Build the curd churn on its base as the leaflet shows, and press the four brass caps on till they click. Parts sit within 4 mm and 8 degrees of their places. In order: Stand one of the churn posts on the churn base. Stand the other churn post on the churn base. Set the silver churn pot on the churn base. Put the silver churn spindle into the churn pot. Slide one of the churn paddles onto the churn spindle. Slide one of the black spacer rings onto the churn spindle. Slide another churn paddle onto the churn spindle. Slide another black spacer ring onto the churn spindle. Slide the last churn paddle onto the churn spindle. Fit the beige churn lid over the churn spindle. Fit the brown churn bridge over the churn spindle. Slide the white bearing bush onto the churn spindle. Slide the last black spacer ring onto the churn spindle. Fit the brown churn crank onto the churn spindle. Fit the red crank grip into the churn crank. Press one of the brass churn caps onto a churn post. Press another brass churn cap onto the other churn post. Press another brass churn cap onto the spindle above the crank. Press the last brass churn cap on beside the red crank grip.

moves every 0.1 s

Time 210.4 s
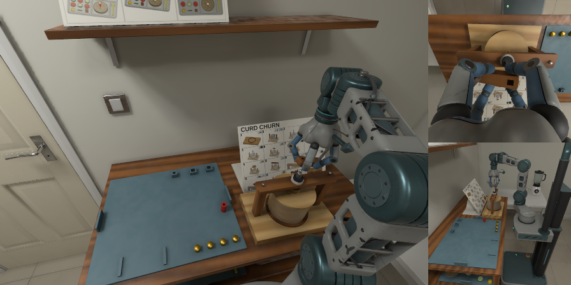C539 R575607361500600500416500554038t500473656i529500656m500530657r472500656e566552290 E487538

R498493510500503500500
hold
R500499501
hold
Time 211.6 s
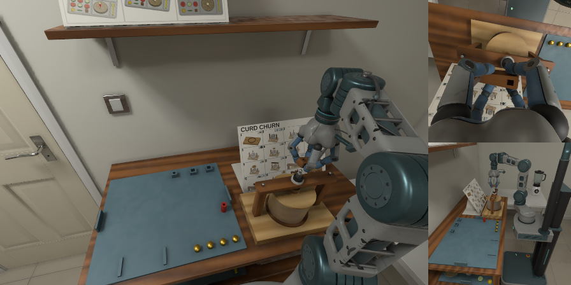C539 R576608360500600500408500540038t500473656i529500656m500530657r472500656e566552289 E487538

R501504494500491500500
R501505494500492500500
R501505496500494500500
R500505498500497500500
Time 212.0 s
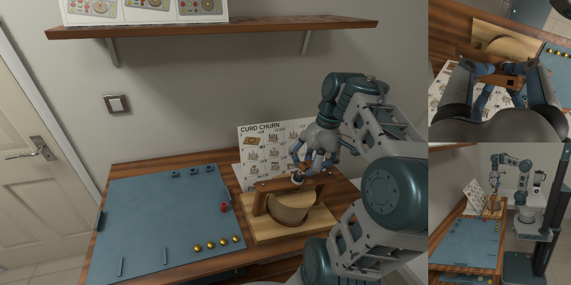C539 R576610358500600500405500530038t500473656i529500656m500530657r472500656e567552287 E487538

R500505499
R500505500
R501505500
R500506500
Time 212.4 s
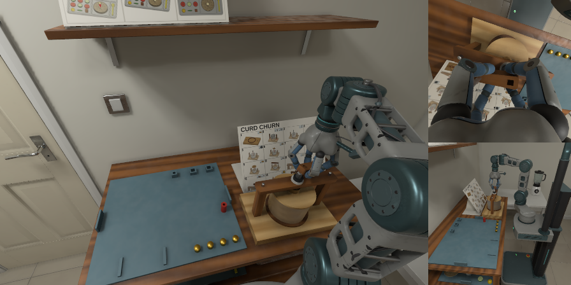C539 R576612358500600500404500530038t500473656i529500656m500530657r472500656e567552286 E487538

R500507500
R500508500
R500510500
R500510500i484501493m500481491r519501492
